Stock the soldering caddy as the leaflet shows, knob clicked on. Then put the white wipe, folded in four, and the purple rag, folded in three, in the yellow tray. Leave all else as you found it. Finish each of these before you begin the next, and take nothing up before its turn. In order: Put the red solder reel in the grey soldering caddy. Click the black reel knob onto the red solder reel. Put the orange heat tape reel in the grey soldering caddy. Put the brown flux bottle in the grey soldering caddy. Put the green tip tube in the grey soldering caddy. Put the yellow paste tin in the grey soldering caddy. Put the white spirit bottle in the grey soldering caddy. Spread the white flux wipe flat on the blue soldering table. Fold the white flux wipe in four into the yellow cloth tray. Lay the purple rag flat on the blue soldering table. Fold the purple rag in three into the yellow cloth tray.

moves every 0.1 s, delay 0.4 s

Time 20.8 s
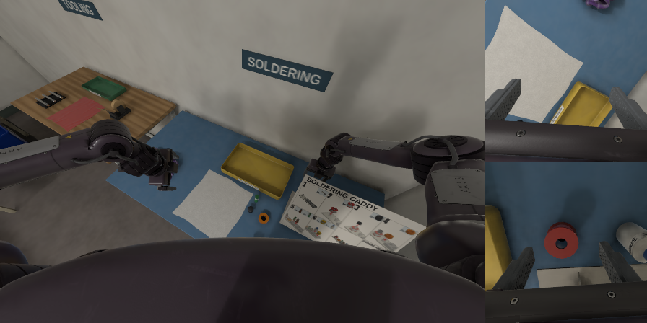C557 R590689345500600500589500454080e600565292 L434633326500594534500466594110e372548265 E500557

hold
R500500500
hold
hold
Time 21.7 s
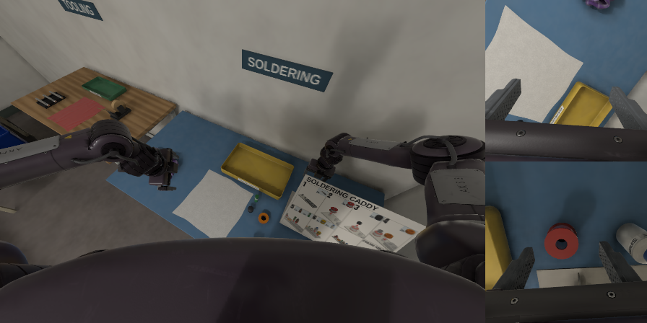C557 R590689346500600501589500454080e600566293 L434633326500594534500466594110e372548265 E500557

R499526498
R500518499500500500500
R500509499
hold
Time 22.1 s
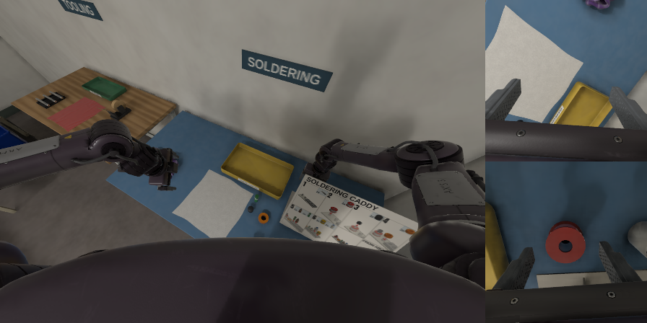C557 R588698345500600500589500454080e595572294 L434633326500594534500466594110e372548265 E500557

hold
R501498499500500500460
R501499499500500500460
R500499499500500500460
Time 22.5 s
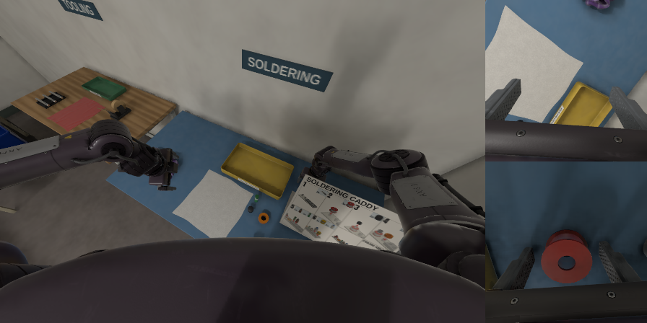C557 R587706344500600500589500454080e589579294 L434633326500594534500466594110e372548265 E500557

hold
hold
R500499498500500500460
R500499498500500500460
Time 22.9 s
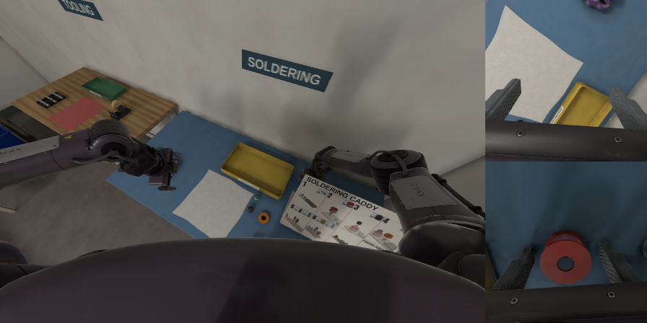C557 R588706345500600500589500454080e589580294 L434633326500594534500466594110e372548265 E500557

R500499498500500500490
R500499499500500500490
R500499499500500500490
hold
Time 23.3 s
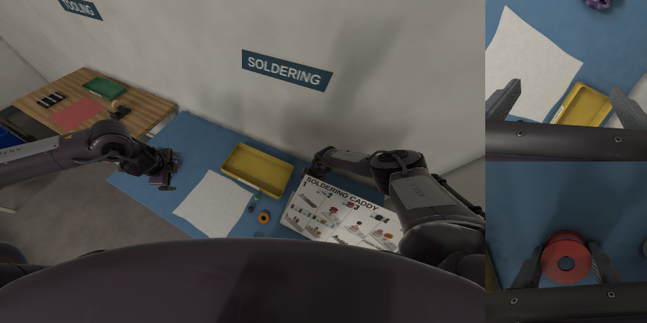C557 R587706344500600500589500454053e589580294 L434633326500594534500466594110e372548265 E500557

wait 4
R500499498
hold
hold
R500483498
R500466498e521471501
R501454499e525463499
R500449498
R500447499
R500447499
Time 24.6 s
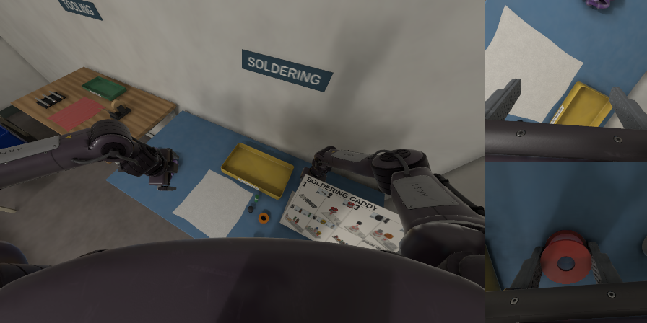C557 R587704344500600500589500454053e591577294 L434633326500594534500466594110e372548265 E500557

R500448499
R500448499
R500448499
R500448499e509475492
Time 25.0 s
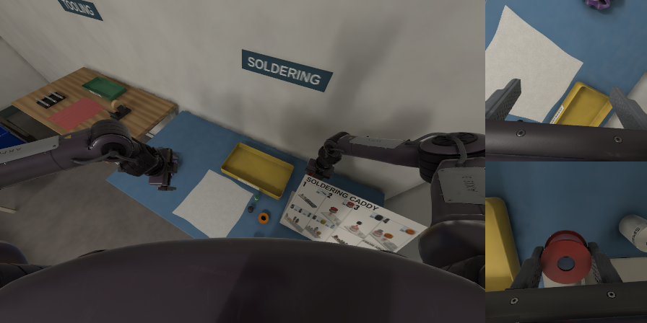C557 R587686344500600500589500454053e603561291 L434633326500594534500466594110e372548265 E500557

R500448499e507477492
R498448498e507479491
R493451491500501500500e507482489
R487457482e507485488
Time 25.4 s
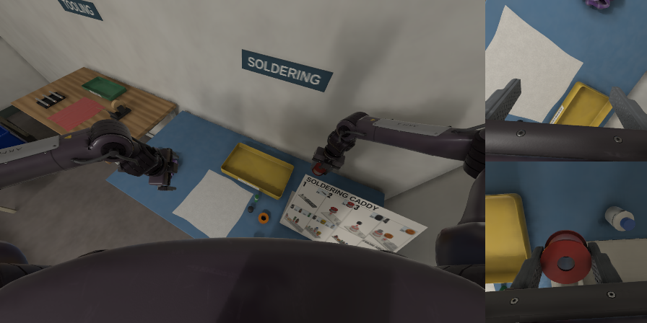C557 R587661344500600500589500454053e610550286 L434633326500594534500466594110e372548265 E500557

R480472471500501500500
R473486463
R470495459499502500500
R469497459
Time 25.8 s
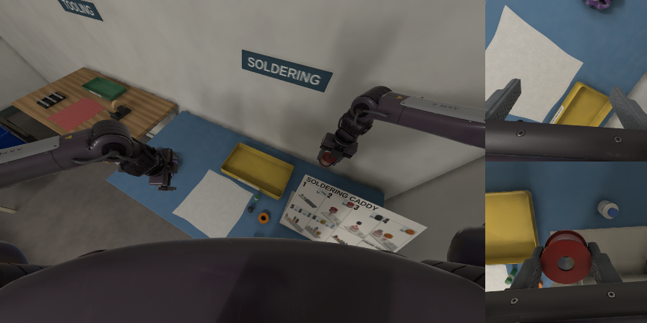C557 R586639342500600500589500454053e615540280 L434634326500594534500466594110e372548265 E500557

R470499459500501500500
R470500459500502500500
R473499463e498499503
R478499469e498497504
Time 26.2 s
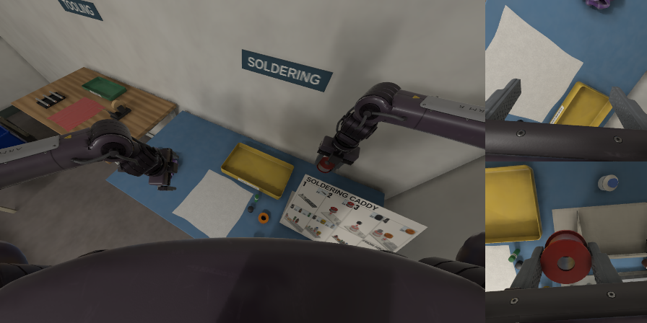C557 R575631328500600501588500452053e619538274 L434633326500594534500466594110e372548266 E500557

R487499482
hold
hold
hold
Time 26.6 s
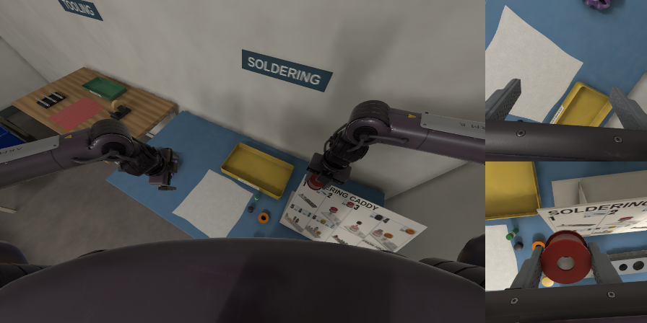C557 R563631311501600500586500450053e620539272 L434633326500594534500466594110e372548266 E500557

hold
hold
B499502496
B496509485
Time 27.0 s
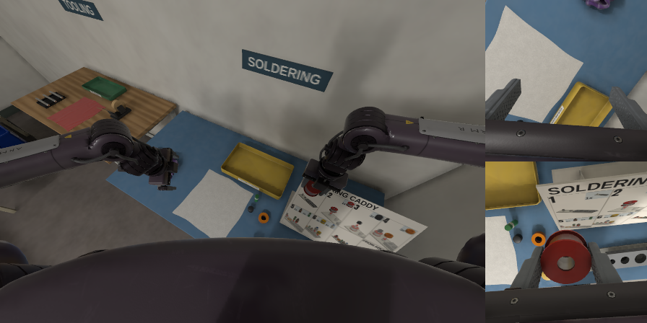C557 R559631307500600500587500450053e620539273 L434633326500594534500466594110e372548266 E500557

B491519469
B487529454
B485536443
B483541435
